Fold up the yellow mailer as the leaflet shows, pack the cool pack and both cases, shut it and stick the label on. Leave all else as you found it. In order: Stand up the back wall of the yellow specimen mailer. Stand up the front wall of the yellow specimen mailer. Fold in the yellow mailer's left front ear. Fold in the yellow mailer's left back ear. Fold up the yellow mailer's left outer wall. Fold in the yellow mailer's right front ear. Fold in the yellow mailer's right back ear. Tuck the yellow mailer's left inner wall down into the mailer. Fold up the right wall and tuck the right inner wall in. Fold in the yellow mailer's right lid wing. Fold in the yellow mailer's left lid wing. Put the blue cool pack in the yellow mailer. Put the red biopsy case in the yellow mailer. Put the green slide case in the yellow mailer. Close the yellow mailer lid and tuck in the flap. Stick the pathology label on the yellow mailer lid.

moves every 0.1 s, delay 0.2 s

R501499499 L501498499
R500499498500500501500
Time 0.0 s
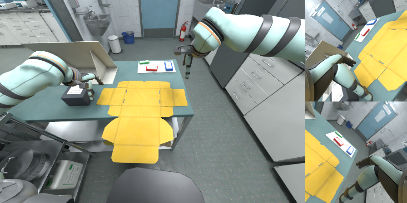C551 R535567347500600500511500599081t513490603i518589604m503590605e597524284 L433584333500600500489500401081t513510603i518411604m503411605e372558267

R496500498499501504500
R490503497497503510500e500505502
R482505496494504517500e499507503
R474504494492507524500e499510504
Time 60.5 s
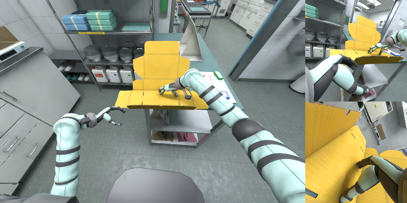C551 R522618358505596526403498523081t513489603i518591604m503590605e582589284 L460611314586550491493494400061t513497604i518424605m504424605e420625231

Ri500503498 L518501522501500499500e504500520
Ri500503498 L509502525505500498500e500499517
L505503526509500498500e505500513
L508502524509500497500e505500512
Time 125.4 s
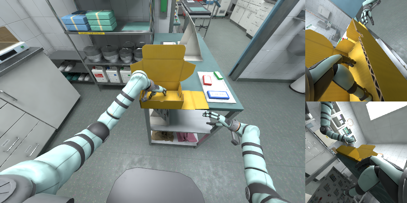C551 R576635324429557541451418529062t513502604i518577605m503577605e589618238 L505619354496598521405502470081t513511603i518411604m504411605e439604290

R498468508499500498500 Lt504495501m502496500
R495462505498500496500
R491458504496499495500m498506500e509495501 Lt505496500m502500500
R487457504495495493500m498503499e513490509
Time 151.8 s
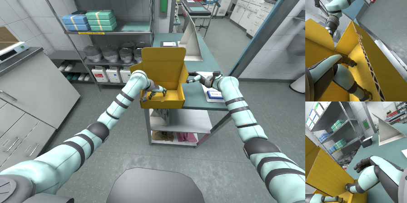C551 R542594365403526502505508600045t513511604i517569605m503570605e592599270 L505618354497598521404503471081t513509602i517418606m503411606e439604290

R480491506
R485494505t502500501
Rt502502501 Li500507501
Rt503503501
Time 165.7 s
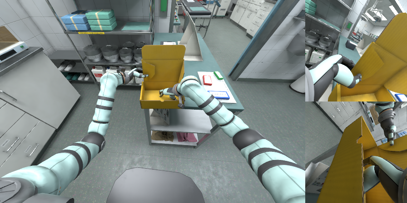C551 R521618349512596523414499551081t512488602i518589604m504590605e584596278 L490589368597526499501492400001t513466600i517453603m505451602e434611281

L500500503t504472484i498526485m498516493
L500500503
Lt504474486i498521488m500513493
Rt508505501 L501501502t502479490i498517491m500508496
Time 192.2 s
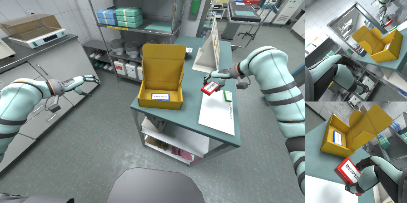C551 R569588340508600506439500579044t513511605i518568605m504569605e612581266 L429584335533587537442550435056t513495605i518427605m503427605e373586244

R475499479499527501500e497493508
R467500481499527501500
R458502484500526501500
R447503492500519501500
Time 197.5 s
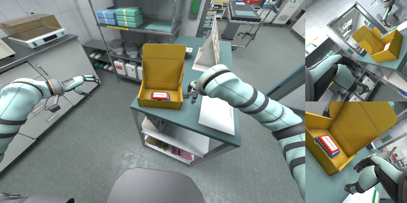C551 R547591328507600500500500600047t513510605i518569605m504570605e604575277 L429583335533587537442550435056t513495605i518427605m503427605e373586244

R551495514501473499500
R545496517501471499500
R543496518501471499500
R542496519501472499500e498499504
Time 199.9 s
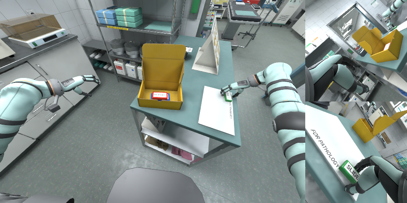C551 R611616352502600508404499526049t513509605i518570605m504570605e603571280 L429583335533587537442550435056t513495605i518427605m503427605e372586244

Rt500502500i500497500m500497500
Rt500504500i500495500m500495500
Rt500504500m500495500
Rt500504500i500495500m500495500
Rt500504500i500495500m500495500
Rt500504500i500495500m500495500
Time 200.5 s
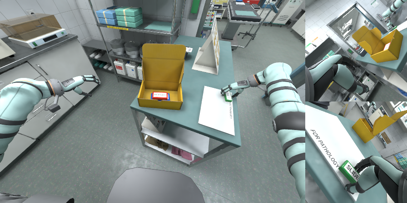C551 R611616352502600508404499527043t513512605i517568605m504566605e603571280 L429583335533587537442550435056t513495605i518427605m503427605e373586244

Rt500504500i500495500m500495500
Rt500505500i500495500m500495500
R500499498i500495500m500495500
Rt500506500i500495500m500495500
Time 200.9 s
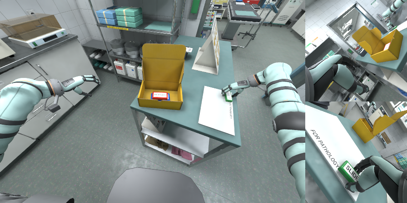C551 R611616352502600508404499527035t513515605i517564605m504561605e603571280 L429583335533587537442550435056t513495605i518427605m503427605e373586244

Rt500501500i500494500m500499500
Rt500501499
Ri500494499
Ri500493499m500500499
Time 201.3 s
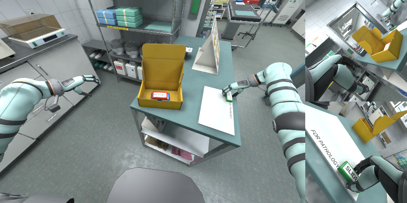C551 R612616352502600508404500527030t513516605i517560606m504557606e603571280 L429583335533587537442550435056t513495605i518427605m503427605e373586244

Ri500497500m500499500
Rt501511498i500494498m500496498
Rt502521496i500488497m500493498
Rt502527493i500484495m500491497
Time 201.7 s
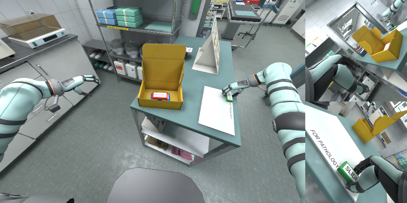C551 R611616352502600508404499527030t513515604i517557606m504558605e603571280 L429583335533587537442550435056t513495605i518427605m503427605e373586244

Rt502525493i500484495
Ri499483494m500490496
hold
hold
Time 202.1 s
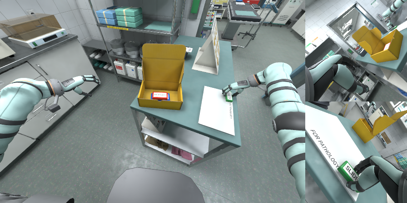C551 R611616352502600508404499527026t513518604i518557606m504557605e603571280 L429583335533587537442550435056t513495605i518427605m503427605e373586244

R498477498500501499500
R495455498500503499500
R486445495500507500500
R474445491500511501500
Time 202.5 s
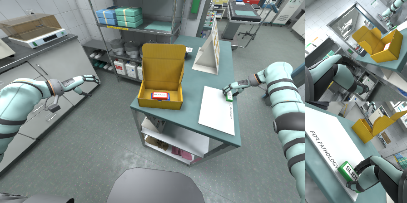C551 R611612352502600508404500527026t513518605i517557605m503556605e604571279 L429583335533587537442550435056t513495605i518427605m503427605e372586244

R465457486500518501500
R460471482500523501500
R459485480500525501500
R460494479500526501500
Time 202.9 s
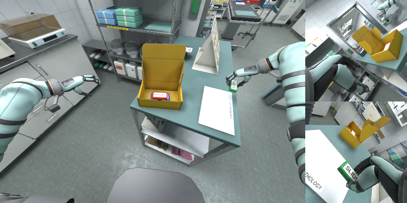C551 R601591349505600508410501544026t513518605i516557605m503556605e611573271 L429583335533587537442550435056t513495605i518427605m503427605e372586244

R460498479500527501500t501525492m501492498
R460500480500527501500e503508489
R461500480500526502500e500505495
R461499480500526501500e499498502
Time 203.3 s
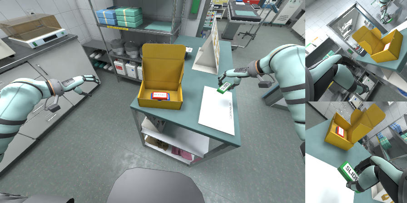C551 R584588340508600505434501575026t513518605i516557605m503556605e616578261 L429583335533587537442550435056t513495605i518427605m503427605e372586244

R461499481500526501500e497493510
R459499483500526501500e492489520
R452500486500524501500e482487532
R444501490500522501500e471485541
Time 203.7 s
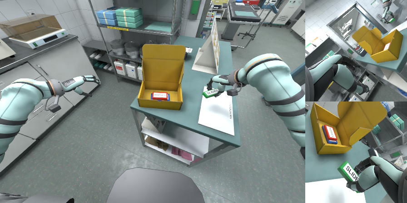C551 R567588332509600503468500595026t512518604i517557605m504557605e616578262 L429584336533587537442550435056t513495605i518427605m503427605e373586244

R440503496500515501500m500490497e461487544
R439503502500507501500e455492540
R439504506500503501500e451497535
R444504508e451499528
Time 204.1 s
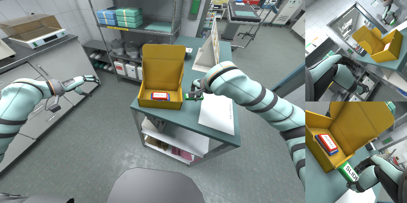C551 R543590328510600500499500600026t512518604i517557605m504557606e605572278 L429584336533587537442550435056t513495605i518427605m503427605e373586244

R466502505
R489500501
hold
hold
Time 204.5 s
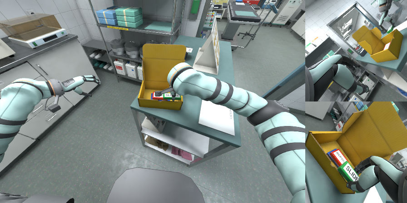C551 R521592331510599500502500600026t512518604i517557605m504556606e587570290 L429584335533587537443550435056t513495605i518427605m503427605e373586244

R501498499500500501500
hold
hold
hold
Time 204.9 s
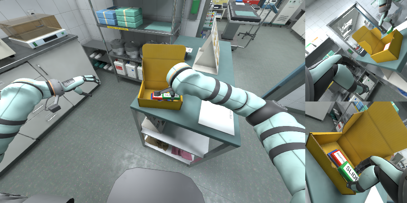C551 R521592331509600500501500600026t512518604i517557605m504556606e586570290 L429584335533587537442550435056t513495605i518427605m503427605e373586244

R501498499
hold
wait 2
R485500513
R471502527
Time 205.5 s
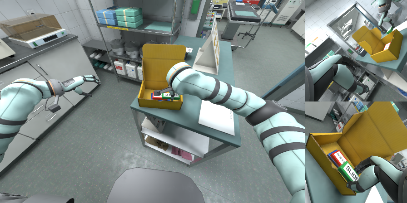C551 R521592331509600500501500600026t512518604i517557605m504556606e586570290 L429584335533587537442550435056t513495605i518427605m503427605e373586244

R473507535500499500500
R482514537
R493526530
R501534520
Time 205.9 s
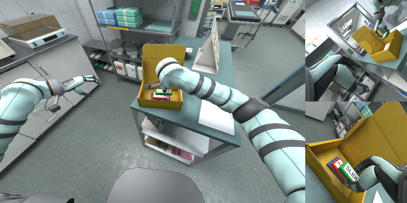C551 R512594342509600499501501600026t512518604i517557605m504556606e575571294 L429584335533587537443550435056t513495605i518427605m503427605e373586244

R503530509
R502520501
R501509499
hold
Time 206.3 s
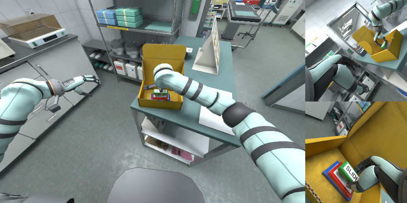C551 R510607351509600499501501600026t512518604i517557605m504556606e571577293 L429584335533587537442550435056t513495605i518427605m503427605e373586244

hold
hold
Rt501519495i501488497m500493497
Rt500507499i500496499m500497499
Rt500499500i500501500m500501500
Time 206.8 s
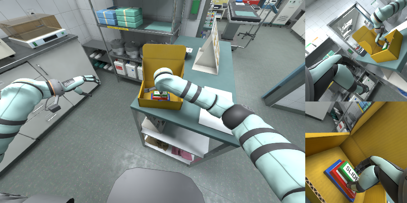C551 R510609352509600500501500600026t512518604i516556605m504556606e571578292 L429584335533587537442550435056t513495605i518427605m503427605e373586244

Rt500499500i499501500m500501500
Rt500499500i500502500m500502500
Rt500499500i500503500m500503500
Rt500496500i500507500m500507500
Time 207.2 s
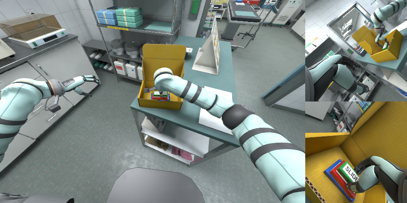C551 R510609352508600500501500600030t512515605i517557605m503558606e571578292 L429584335533587537442550435056t513495605i518427605m503427605e373586244

Rt501493499i500512500m500509500
Rt501496500i501512500
Rt501499500i501507500
Rt500502500i501500500
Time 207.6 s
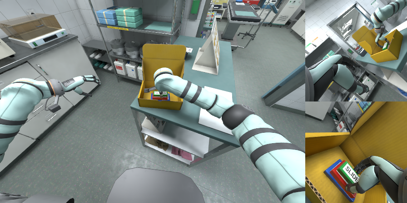C551 R510609352508600500501500600043t512510604i517566605m503565606e571578292 L429584335533587537442550435056t513495605i518427605m503427605e373586244

hold
hold
Ri500499500
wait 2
R502499498
hold
R501498499
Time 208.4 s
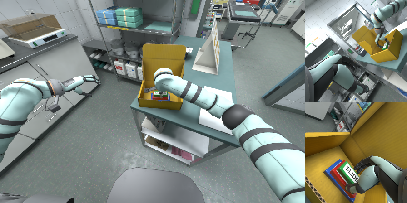C551 R510609352508600500501500600044t513511604i518568605m503568606e571578292 L429584335533587537442550435056t513495605i518427605m503427605e373586244

hold
R500495498t500503500i500497500m500497499 L503498501498500499500t500503500i500497500m501497500
R500478492t500505500i500495500m500495499 L514499513490503496500t500508500i500491500m501491500
R498458486502500502500m500495500 L525499526481506494500t500513499i500487500m500486500
R494449488507500507500t500505500i500497500m500498500 L529498532477506493500t500513498i500488499m500487500
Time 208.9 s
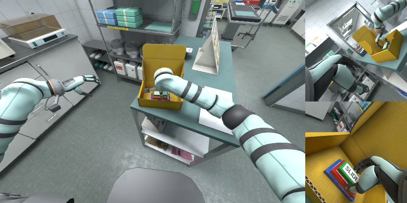C551 R510609351508600500501500600043t513512604i518567605m503567605e571578292 L429584336534587536443550435057t513495605i518426605m503426605e373586245

R489446492513499512500t501519496i500488498m500494499 L530499533477506492500e520486559
R486448494517499516500t500503500i500497500m500498500 L531499533477506491500t500504499e529494558
R483450496519499518500t500496500i500502500m500501500 L532499532477506491500e535494557
R483452498520498519500 L531500532477506492500e541492555
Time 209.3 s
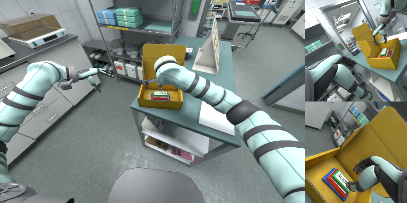C551 R507589347499599511500489599029t513520604i518561605m503562605e573573293 L441585348545589504441534427081t513509603i518413605m503411605e377577267

R483451500520498519500 L531500533477506492500e547490553
R485446504518499517500 L533500532477506492500
R488442510515499514500e494483507 L535501530477506492500
R495442519509499509500e494471509 L541501522481505494500
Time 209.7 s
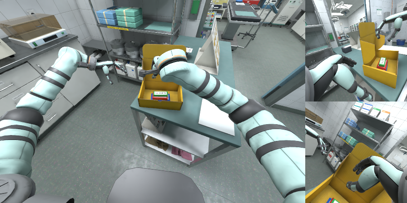C551 R498568348472588538505462592033t513517604i518562605m503563605e574572293 L454585361555577469436514424081t512510603i518413605m504411605e394573291

R501449528504499504500 L548502512487504496500
R505472538 L551502500493502498500
R506494543 L547501492
R505502528 L529500492
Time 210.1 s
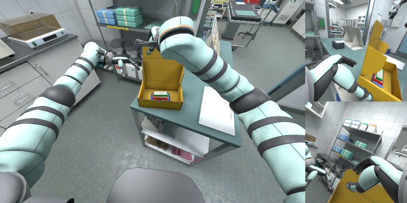C552 R495544356460578549510451586034t513516604i518562605m503563605e571561297 L471585370558559444431499428081t512510603i518413605m504411605e419566306

R502501509
hold
hold
hold
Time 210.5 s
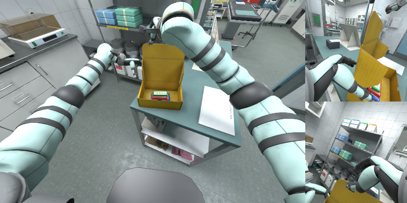C552 R496543369460577549510450586034t513516604i518563605m503563605e569558297 L484586368558558442430498428081t512510603i518413605m504411605e423569307

hold
hold
hold
L501498498
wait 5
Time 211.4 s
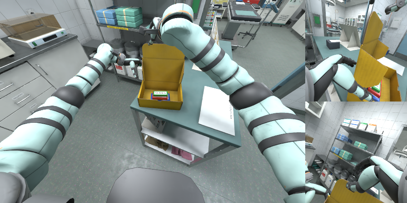C551 R496543369460577549510450586034t513516604i518563605m503563605e569558297 L484586369558558442431498428081t512510603i518413605m504411605e423569307

hold
R501510499t500504500i500497500m500496500 L503498495
R501521500i500496500 L506498491
R501523500m500496500 L506499490
R501520499t500503500i500496500m500496500e503510497 L505499491
R501511498t500503500i500496500m500496500 L504498494
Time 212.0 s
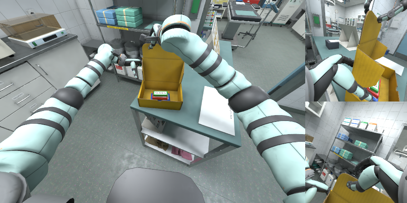C551 R496549369460577549510450586028t513519604i518560605m503560605e570561297 L486586367558558443430498428081t512510603i518413605m504411605e422570306

R501502498m500496500 L502498496
Rt500503500i500496500m500496500
Rt500503500m500496500
Rt500503500i500496500m500496500
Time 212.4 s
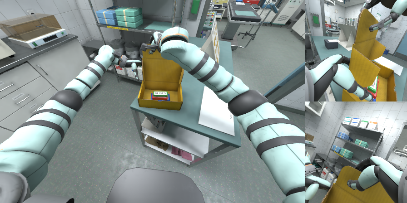C551 R496554370460577549510450586021t513522604i518555605m503555605e571565296 L487587365558558443431498428081t512510603i518413605m504411605e420572306

Rt500503500i500496500m500495500
Rt500503500i500496500m500495500
Rt499503500i500496500m500495500
Rt499503500i500496500m500495500
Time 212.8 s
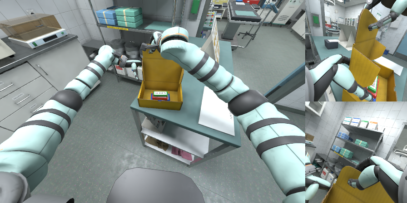C551 R496554370460577549510450586013t513525604i518551605m503550605e571564296 L487587365558558442431498428081t512510603i518413605m504411605e420572306

Rt500503500i500496500m500495500
Rt500504500i500496500m500496500
Rt500504500i500495500m500497500
R500500489506501499500t500501500i500499500m500499500 L500498496
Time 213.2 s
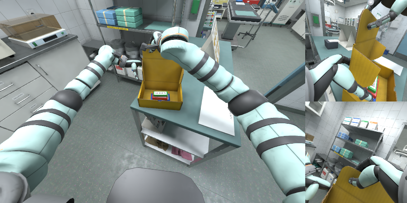C551 R496554370460577549510450586004t513529604i518547605m503544605e571564296 L487587365558558442431498428081t512510603i518413605m504411605e420572306

R498503477513501499500t501507498i499495498m500498499 L500498493
R498505473516500498500t502517493i499489494m501495497 L500498493
R498506475517500498500t503524488i499483491m501492495 L501498495
R498509479518500498500t502523489 L501499496
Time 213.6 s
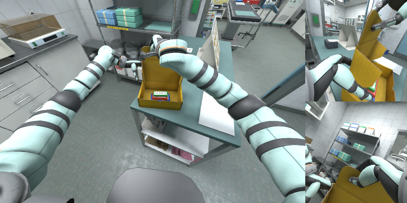C551 R496555364461571559510440579000t513531604i517545605m503542605e573568295 L487587364558558443431498428081t512510603i518413605m504411605e419572305

R499511481518500498500m500491495e509520490 L500499497
R499513483517500498500t501520491e509518490 L500499497
R499515486517500498500i500483492e508518490 L500499497
R500517489517500498500m499490494 L501499498
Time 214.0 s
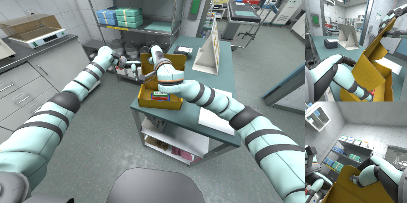C551 R495557356463554575507421561000t514534603i516545605m505542605e576578291 L487587363558558443431498428081t512510603i518413605m504411605e418573305

R500519492516500498500 L501500499
R499521495516500498500t501519491m498490495 L500500499
R499522497517500498500 L500500499
R499522499517500498500e502511492
